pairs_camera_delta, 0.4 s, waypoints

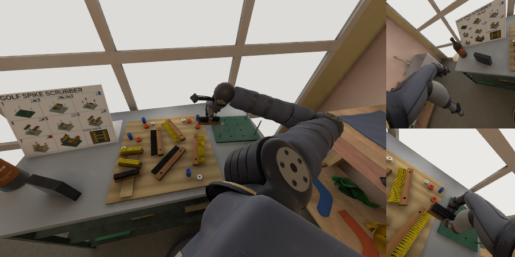R 83 -52 657, -1 72 70, -7 -69 72, 17, tips 15 31 124, 24 63 125, 6 63 125, -10 42 56, -22 41 51. L -463 177 22, 0 71 70, 79 43 -44, 96, tips 15 12 123, 21 -106 124, 4 -106 125, -13 -107 122, -28 -104 102. Base. Head -52 44. Camera 604, 0 -71 -70

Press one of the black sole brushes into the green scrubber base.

R: position x=+143 y=-17 z=+17 rotation rx=+0.4 ry=-0.1 rz=-0.6 grip=-15 thumb thumb_x=+1 thumb_y=+15 thumb_z=-5 index index_x=-1 index_y=-7 index_z=-2 middle middle_x=-1 middle_y=-7 middle_z=-2 ring ring_x=+0 ring_y=+0 ring_z=+0 little little_x=+1 little_y=-1 little_z=+1 | L: position x=+0 y=+0 z=+0 | base forward=+0 left=+0 turn_left=+0.0
